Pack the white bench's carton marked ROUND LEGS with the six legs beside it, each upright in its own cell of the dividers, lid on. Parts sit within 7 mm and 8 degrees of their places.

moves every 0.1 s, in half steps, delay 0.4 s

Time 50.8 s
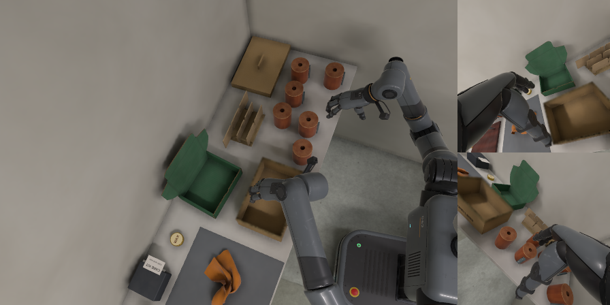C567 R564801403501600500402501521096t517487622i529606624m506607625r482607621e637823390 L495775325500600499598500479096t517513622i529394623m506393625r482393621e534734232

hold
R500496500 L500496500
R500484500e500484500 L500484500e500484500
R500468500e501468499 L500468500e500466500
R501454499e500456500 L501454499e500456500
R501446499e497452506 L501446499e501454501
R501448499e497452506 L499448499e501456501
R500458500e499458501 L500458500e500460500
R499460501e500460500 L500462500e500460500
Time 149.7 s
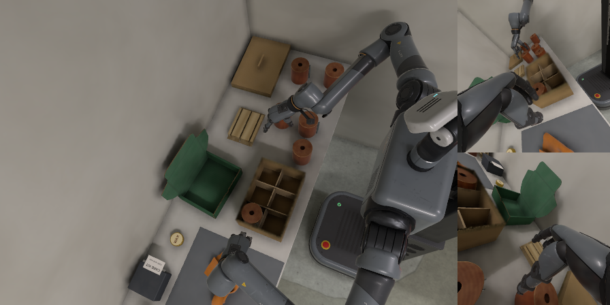C567 R505828414495600500400495491062t517493624i528600625m506544575r487541566e613762458 L469806285500600500478500403026t516475624i525432625m506432625r487460567e536759218

R533500600500506500500
R534500602501506499500
R536502603501508499500
R534500602500508500500
R533500600500506500500
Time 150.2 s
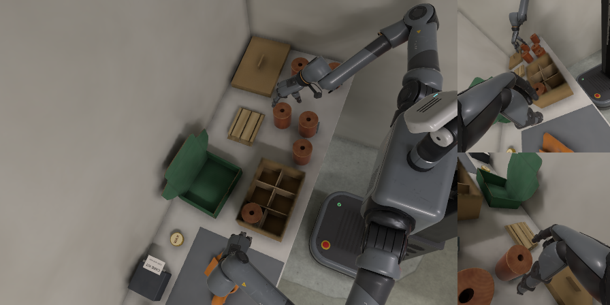C567 R516828444496600500400496498062t517493624i528600625m506544575r487541566e624745457 L469806285500600500478500403026t516475624i525432625m506432625r487460567e536759218

R531500602501506499500
R534502599500508497500
R531500593500506497500
R527498578500504500500
R519500552500504500500
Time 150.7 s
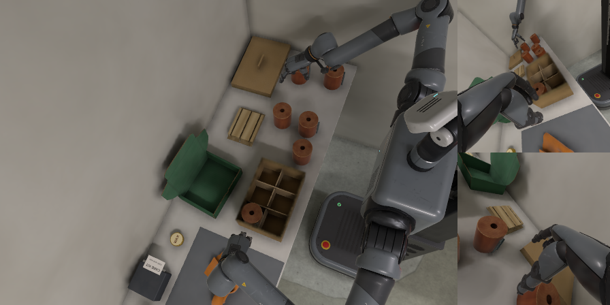C567 R525828469496600500400496504062t517493624i528600625m506544575r487541566e627736455 L469806285500600500478500403026t516475624i525432625m506432625r487460567e536759218

R511502528
R504500513
hold
hold
hold
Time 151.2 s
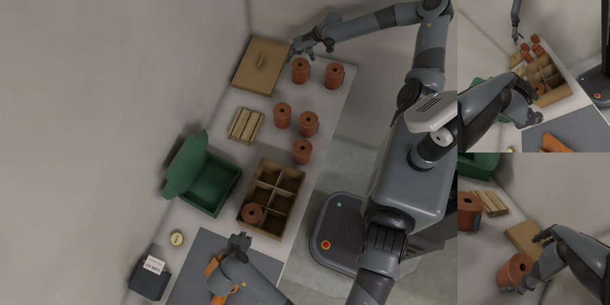C567 R532829490497600500400497509062t517493624i528600625m506544575r487541566e626736456 L469806285500600500478500403026t516475624i525432625m506432625r487460567e536759218

hold
R500506500t500495499i500505499
R500514500
R500524500
R501530501
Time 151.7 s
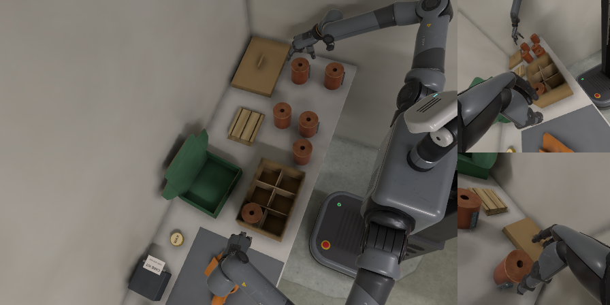C567 R532829491497600500400497509062t517493624i528600625m506544575r487541566e626736456 L469806285500600500478500403026t516475624i525432625m506432625r487460567e536759218

R501532501
R501532499
R500532500
R500534500e487514504
R500528500e489508503
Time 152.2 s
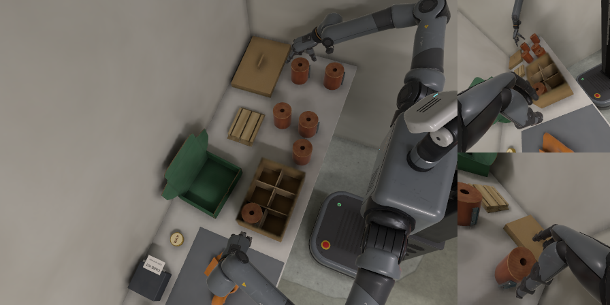C567 R532835491497600500400497509070t516488622i529605624m506544575r487541566e625740457 L469806285500600500478500403026t516475624i525432625m506432625r487460567e536759218

R500518500500500500500e494512503
hold
hold
R500500500
hold
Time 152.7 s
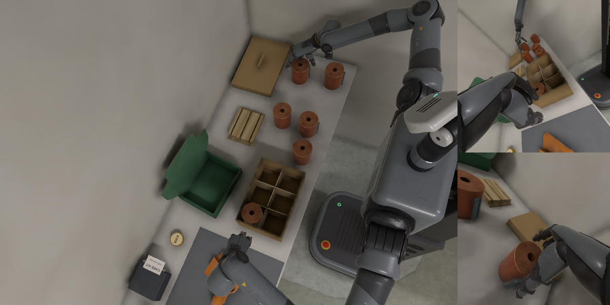C567 R532843490497600500400497509070t516488622i529605624m506544575r487541566e623744458 L469806285500600500478500403026t516475624i525432625m506432625r487460567e536759218

Rt501508502i500498501
Rt500510501i499495501
hold
Rt500505500i500494500
Rt500499500i500495500
Ri500495500
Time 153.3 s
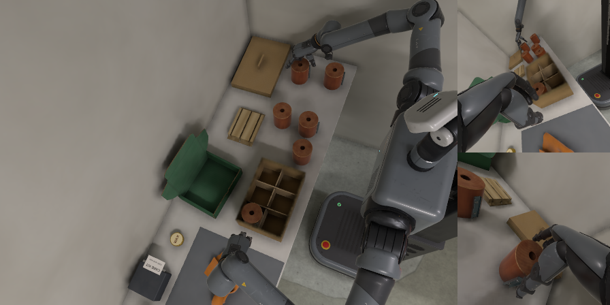C567 R532843491498600500400498509065t517492623i529603624m506544575r487541566e623745458 L469806285500600500478500403026t516475624i525432625m506432625r487460567e536759218

Ri499495500
Ri499495500
Rt500506501i500496501
Rt500514501i499489501m500500497r500500498
Rt501521502i499482501r500500497
Rt501520501i499481500m500500497
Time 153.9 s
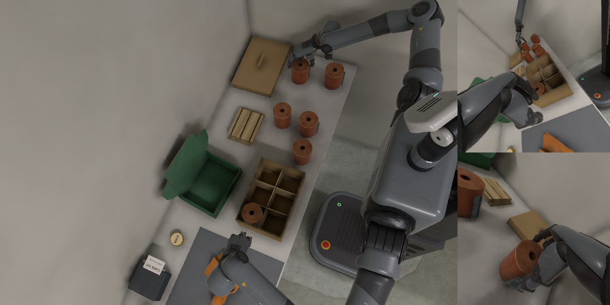C567 R532843490498600500400498509057t517496623i528593625m506544575r487541566e623745458 L469806285500600500478500403026t516475624i525432625m506432625r487460567e536759218

Rt502519500i499480499m500500497r500500497
Rm500500497r500500497
Rm500500497
Rm500500497r500500497
hold
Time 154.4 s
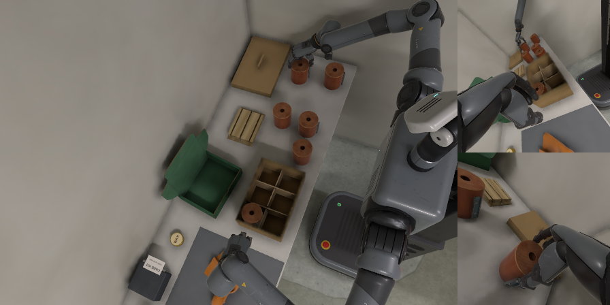C567 R532843490498600500400498509050t516502624i528592625m506544572r487541564e623745458 L469806285500600500478500403026t516475624i525432625m506432625r487460567e536759218

R500500500m500500497r500501497
R500492500
R500478500m500500497r500501498
R500448500500500500500
R499422499
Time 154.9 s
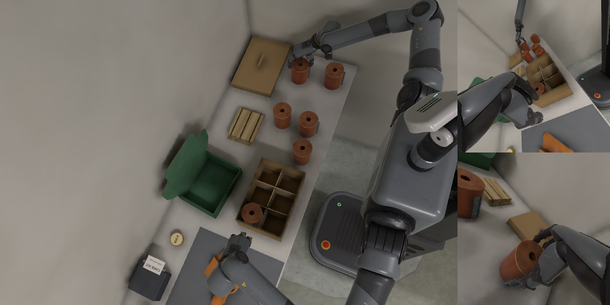C567 R532843490498600500400498509050t515502624i528592625m506544567r487541559e623745458 L469806285500600500478500403026t516475624i525432625m506432625r487460567e536759218

R499400496
R499394496
R494402489
R484418476500498500500
R472444455500494500500
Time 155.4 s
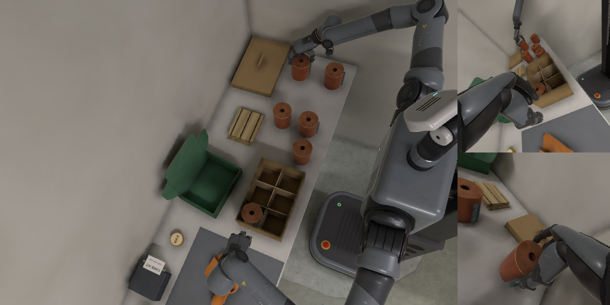C567 R532828490498600500400498509050t515501624i528591625m506544564r487542557e626736456 L469806285500600500477500403026t516475624i525432625m506432625r487460567e536759218

R459466434500494500500
R449486418500492500500
R443494410499492501500
R443498410499492501500
R443496410500492500500t504519500i498481500m500501499r500501499
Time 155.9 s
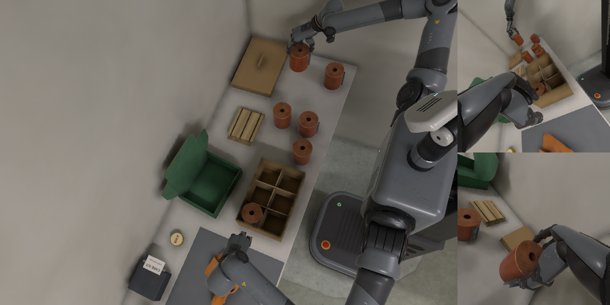C567 R528810484498600501400498507050t515501624i528591625m506544564r487542557e629728453 L469806285500600500477500403026t516475624i525432625m506432625r487460567e536759218

R443496410500492500500
R445498408499492501500e459546516
R445498408499492501500e451544513
R447496408500492500500
R455496407500492500500
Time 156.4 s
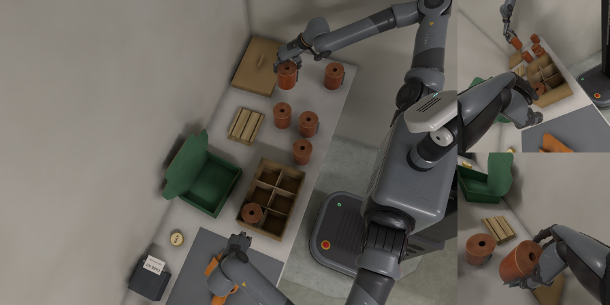C567 R512809460498600500400498499050t516501624i528591625m506545563r486543556e622737457 L469806285500600500478500403026t516475624i525432625m506432625r487460567e536759218

R466496404499492501500
R479498397499492501500
R488498395499492501500
R494496393500492500500
R495496394500492500500
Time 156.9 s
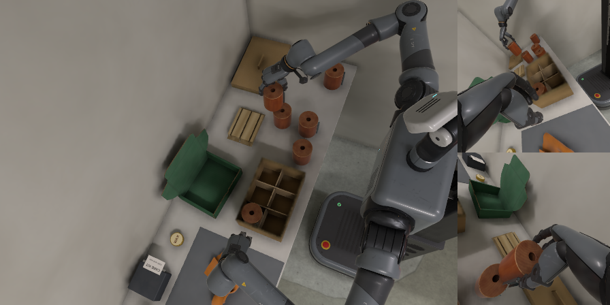C567 R498809435498600500400498492050t517501624i528591625m506545563r486543556e609750460 L469806285500600500478500403026t516475624i525432625m506432625r487460567e536759218

R495498394500492500500
R495498394499492501500
R497496393499490501500e436532479
R497496393499492499500e432530475
R495498394499492499500e428530468
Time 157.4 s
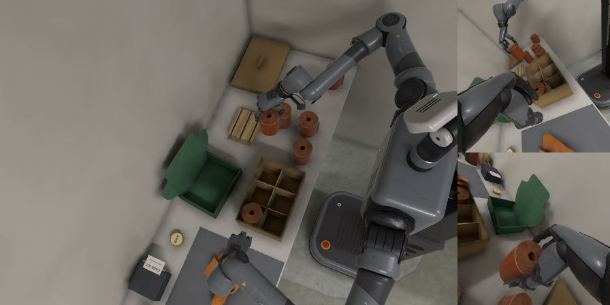C567 R494809404498600500401498484051t517501624i528591625m506545563r486543556e596761458 L469806285500600500478500403026t516475624i525432625m506432625r487460567e536759218

R497500398500492500500e431532462
R497506415500494500500e442526465
R498512436499496501500t501519501e459520470
R498512465
R501510487500498500500
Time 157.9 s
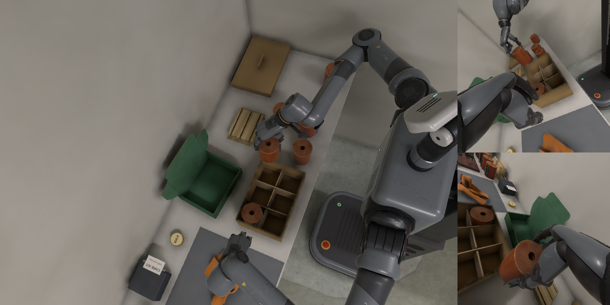C567 R493809377498600499403498477051t517501624i528591625m506545563r486543556e577770450 L469806285500600500478500403026t516475624i525432625m506432625r487460567e536759218

R503506497
R501502499
hold
hold
hold
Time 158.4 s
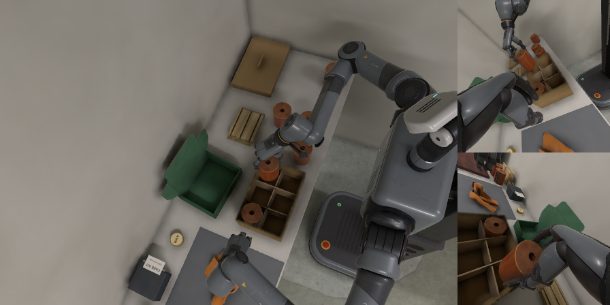C567 R493812366498600500403498474050t515501624i528591625m506545563r486543556e571773446 L469806285500600500478500403026t516475624i525432625m506432625r487460567e536759218

hold
R500508500500498500500
R497518500501496499500
R497520500t504519500
R497518503
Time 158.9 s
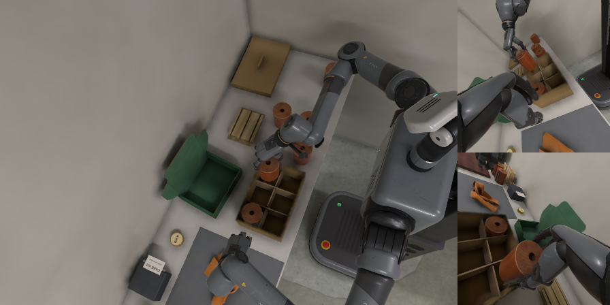C567 R493812366498600499404498474050t515501624i528591625m506545563r486543556e571773446 L469806285500600500478500403026t516475624i525432625m506432625r487460567e536759218

R497516511
R496516516
R496516513
R500516506
R500520500
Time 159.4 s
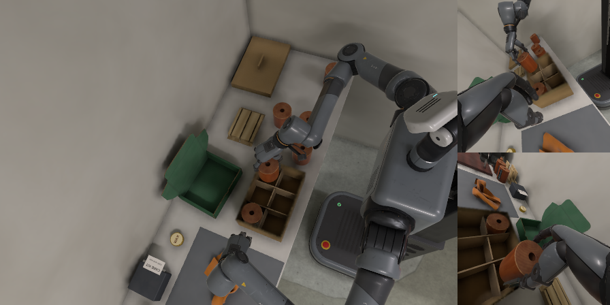C567 R492817366499600500404499472051t517501624i528591625m506545563r486543556e572775445 L469806285500600500478500403026t516475624i525432625m506432625r487460567e536759218

R500524497501500501500
R503530494504500501500
R506538492507500501500
R506544489508500503500
R504548490506500503500
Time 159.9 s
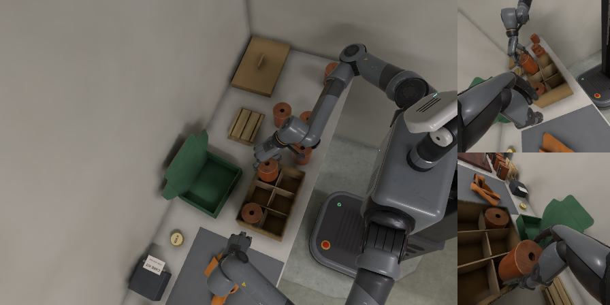C567 R491823368498600500404499472051t517501624i528591625m506545563r486543556e573778445 L469806285500600500478500403026t516475624i525432625m506432625r487460567e536759218

R503546494
R501542499e503512494
R500532500499500499500t501519500
R499524501497500497500
R499512501
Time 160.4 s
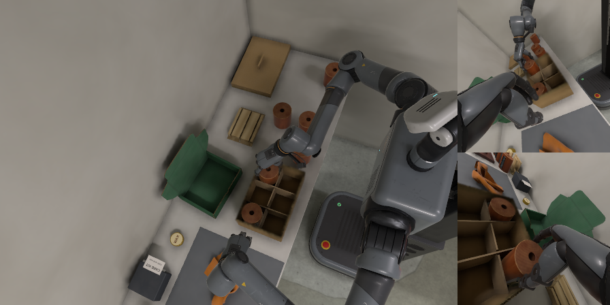C567 R492836366497600506404498472051t517501624i528591625m506545563r486543556e574784441 L469806285500600500478500403026t516475624i525432625m506432625r487460567e536759218

hold
hold
hold
R500502500t502514501i499485501
Rt501505500i500495500
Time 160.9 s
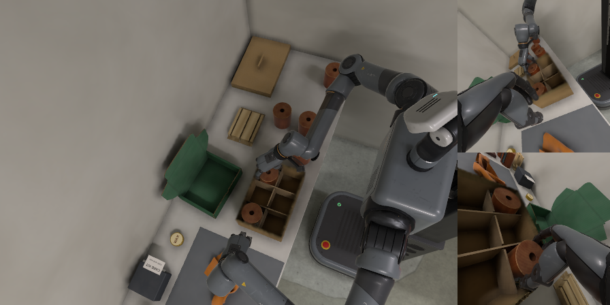C567 R492842366498600504404499472050t515501624i528591625m506545563r486543556e574786441 L469806285500600500478500403026t516475624i525432625m506432625r487460567e536759218

Rt500499500i500501500
Rt500499500i500501500
Rt500498500i500502500
Ri500502500
hold
Rt500499500
hold
Rt500498500
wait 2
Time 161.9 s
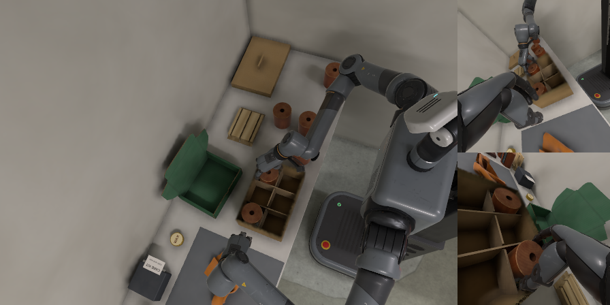C567 R492842366498600504404499472055t515498624i528594625m506545563r486543556e574786441 L469806285500600500478500403026t516475624i525432625m506432625r487460567e536759218

R500498500
R500492500t501498500
R501480501
R501462504500498500500
R501446510500496500500
R506446528500490500500t498499500
R507456549500482500500t499500500i500501500m500499503r500499503
R512476574499472499500m500498507r500498506
R513492592499466499500t501500500m500499508r500498507
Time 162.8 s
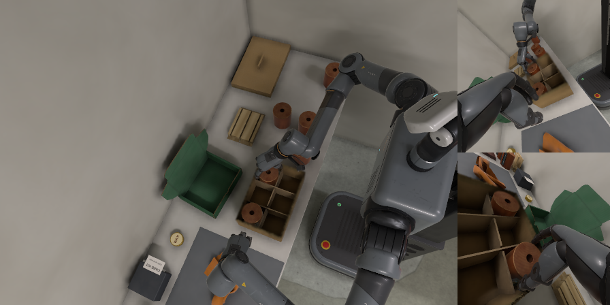C567 R492836366498600504404499471056t517497624i528594625m506545563r486543556e574782443 L469806285500600500478500403026t516475624i525432625m506432625r487460567e536759218

R514500599497464500500m500500507r500498506e557420545
R517500596497464500500m500501505r500499505e550418535
R531500590499464499500
R547502580499466499500m500500502
R567502569499466499500
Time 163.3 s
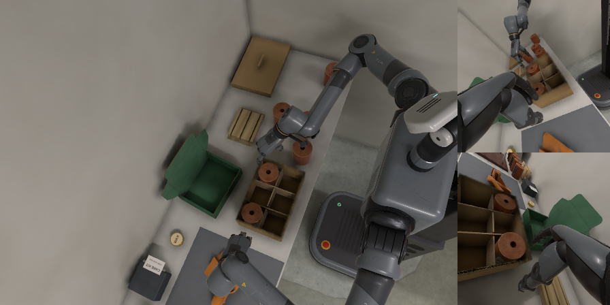C567 R495829384498600503413499450056t516497624i528595625m506543570r487541562e586766455 L469806285500600500478500403026t516475624i525432625m506432625r487460567e536759218

R582504559500468497500
R591504554500468497500
R593504551499466496500
R592504549499468496500
R584504544499470496500
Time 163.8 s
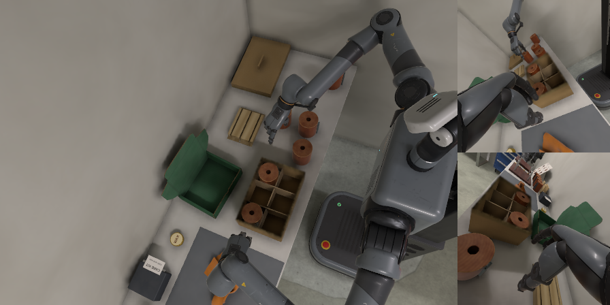C567 R507829406497600500434498425057t517497624i528595625m506544575r487540566e601749460 L469806285500600500478500403026t516475624i525432625m506432625r487460567e536759218

R562504531500478497500
R540502520500486497500
R521502510
R508502503500496497500
hold
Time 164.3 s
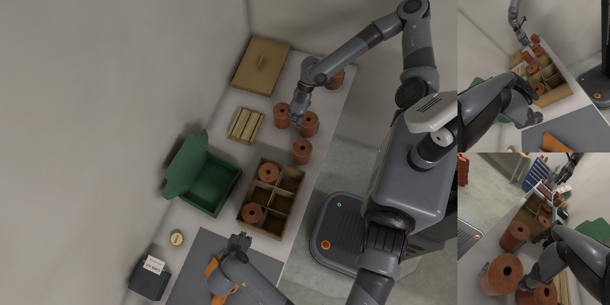C567 R530829419498600498456497410057t517497624i528595625m506544575r487540566e616740458 L469806285500600500478500403026t516475624i525432625m506432625r487460567e536759218

hold
hold
R501506501t500494499i501507500
R501512501t500492498i501509499
R504520501
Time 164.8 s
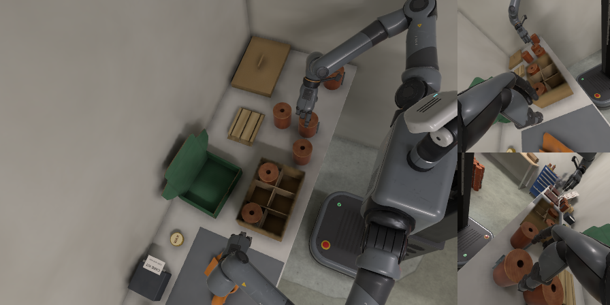C567 R534830421499600498461498408057t517497624i528595625m506544575r487540566e617739458 L469806285500600500478500403026t516475624i525432625m506432625r487460567e536759218

R506526503
R506528503
R504530501
R501530501
R500528500
